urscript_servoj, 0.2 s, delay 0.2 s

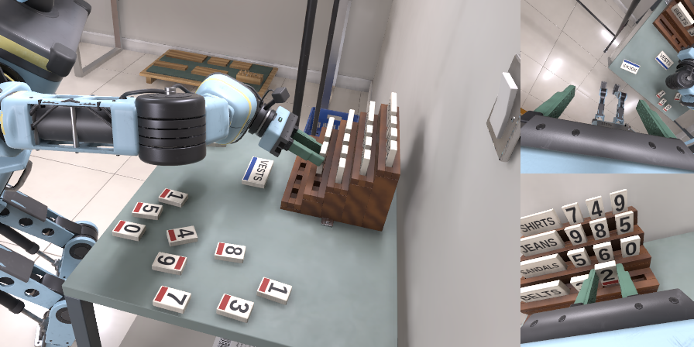R joints 134 30 -113 102 30 -87 -71, 680 -218 96, 83 -41 -38, -44 -90 1, 33. L joints 167 24 -94 72 -53 115 -125, 474 154 384, 0 0 -100, 0 -100 0, 110. Torso joints 329. Base. Camera 356 -959 594, 22 79 -58, 97 -21 8
servoj([2.3384, 0.5232, -1.9766, 1.7816, 0.5155, -1.5269, -1.2398]) # right
rq_move(179) # right
servoj([2.9233, 0.4254, -1.6374, 1.2640, -0.9266, 2.0136, -2.1767]) # left
rq_move(0) # left
set_torso([0.329])
set_base([0.000, 0.000, 0.0000])

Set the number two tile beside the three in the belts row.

servoj([2.3077, 0.5178, -1.9881, 1.7732, 0.4871, -1.5229, -1.2174]) # right
rq_move(255) # right
set_base([0.000, 0.000, -0.0002])
